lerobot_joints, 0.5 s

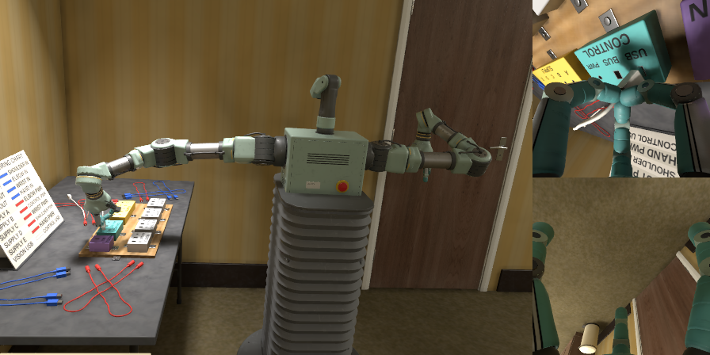R joints 97 100 -67 128 -134 150 150, 232 -474 273, 0 0 -100, 100 0 0, 142, tips 0 -82 147, 71 41 147, -71 41 147. L joints 69 76 123 53 -30 -121 -86, 66 798 82, 52 -2 -86, -86 -6 -51, 1, tips 0 7 129, 8 -4 133, -9 -4 133. Torso joints 310. Base. Camera -1480 359 719, 96 -10 -27, -9 -99 7
{"right_j1.pos": 96.8, "right_j2.pos": 100.1, "right_j3.pos": -67.4, "right_j4.pos": 128.1, "right_j5.pos": -133.7, "right_j6.pos": 150.0, "right_j7.pos": 149.7, "right_grip.pos": 100, "right_thumb_x.pos": 0.0, "right_thumb_y.pos": -81.8, "right_thumb_z.pos": 146.7, "right_index_x.pos": 70.7, "right_index_y.pos": 40.8, "right_index_z.pos": 146.7, "right_middle_x.pos": -70.7, "right_middle_y.pos": 40.8, "right_middle_z.pos": 146.7, "left_j1.pos": 69.4, "left_j2.pos": 76.3, "left_j3.pos": 123.4, "left_j4.pos": 52.5, "left_j5.pos": -30.0, "left_j6.pos": -121.3, "left_j7.pos": -86.2, "left_grip.pos": 1, "left_thumb_x.pos": 0.0, "left_thumb_y.pos": 7.3, "left_thumb_z.pos": 129.5, "left_index_x.pos": 8.0, "left_index_y.pos": -3.7, "left_index_z.pos": 132.7, "left_middle_x.pos": -8.9, "left_middle_y.pos": -3.7, "left_middle_z.pos": 132.6, "t1.pos": 310.2, "forward.pos": 0.0, "left.pos": 0.0, "turn_left.pos": 0.0}

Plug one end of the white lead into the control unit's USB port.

{"right_j1.pos": 96.8, "right_j2.pos": 100.0, "right_j3.pos": -67.3, "right_j4.pos": 128.2, "right_j5.pos": -133.7, "right_j6.pos": 150.2, "right_j7.pos": 149.7, "right_grip.pos": 100, "right_thumb_x.pos": 0.0, "right_thumb_y.pos": -81.8, "right_thumb_z.pos": 146.7, "right_index_x.pos": 70.7, "right_index_y.pos": 40.8, "right_index_z.pos": 146.8, "right_middle_x.pos": -70.7, "right_middle_y.pos": 40.8, "right_middle_z.pos": 146.8, "left_j1.pos": 69.0, "left_j2.pos": 70.6, "left_j3.pos": 116.0, "left_j4.pos": 61.7, "left_j5.pos": -26.6, "left_j6.pos": -120.7, "left_j7.pos": -91.6, "left_grip.pos": 0, "left_thumb_x.pos": 0.0, "left_thumb_y.pos": 4.4, "left_thumb_z.pos": 128.7, "left_index_x.pos": -2.3, "left_index_y.pos": 1.5, "left_index_z.pos": 125.4, "left_middle_x.pos": 2.1, "left_middle_y.pos": 1.3, "left_middle_z.pos": 125.6, "t1.pos": 310.0, "forward.pos": 0.0, "left.pos": 0.0, "turn_left.pos": 0.0}
